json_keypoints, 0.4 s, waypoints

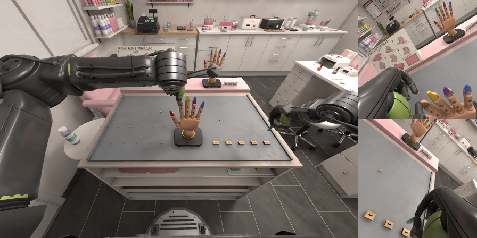R 429 -406 158, 1 -2 -100, 99 -10 2, 0, tips 18 38 106, 19 52 108, 7 45 63, -10 42 56, -22 42 51. L 489 -10 258, 17 -7 -98, -98 -11 -16, 9, tips 18 -30 106, 18 -63 108, 6 -44 71, -10 -41 62, -22 -40 55. Base. Head -1 46. Camera 103 -5 543, 70 -1 -72, -2 -100 0
{"right": {"points": [427.5, -404.0, 277.7, 419.2, -405.2, 157.6, 439.1, -407.3, 157.9], "thumb": [17.6, 38.4, 105.7], "index": [19.2, 52.2, 108.3], "middle": [6.7, 44.6, 63.5], "ring": [-10.4, 41.9, 56.0], "little": [-21.7, 41.6, 51.0]}, "left": {"points": [469.4, -1.6, 375.6, 475.2, -11.9, 255.3, 503.4, -8.9, 259.8], "thumb": [17.8, -30.1, 105.9], "index": [18.2, -63.2, 107.8], "middle": [6.4, -44.2, 71.2], "ring": [-9.8, -41.3, 62.5], "little": [-22.1, -40.1, 55.3]}, "base": [0.0, 0.0, 0.000], "head": [-0.016, 0.799]}

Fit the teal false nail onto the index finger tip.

{"right": {"points": [414.3, -312.7, 319.6, 408.6, -315.8, 199.3, 428.6, -317.8, 200.1], "thumb": [19.9, 55.2, 95.2], "index": [23.1, 34.5, 94.6], "middle": [6.7, 44.7, 63.5], "ring": [-10.1, 41.8, 56.4], "little": [-21.1, 41.1, 51.6]}, "left": {"points": [467.8, 70.9, 387.6, 469.1, 63.3, 267.1, 496.1, 65.3, 270.4], "thumb": [17.8, -30.7, 105.7], "index": [18.6, -64.0, 107.7], "middle": [6.4, -43.9, 73.2], "ring": [-9.8, -40.8, 65.0], "little": [-21.2, -38.7, 59.4]}, "base": [0.1, -0.1, 0.000], "head": [-0.019, 0.799]}
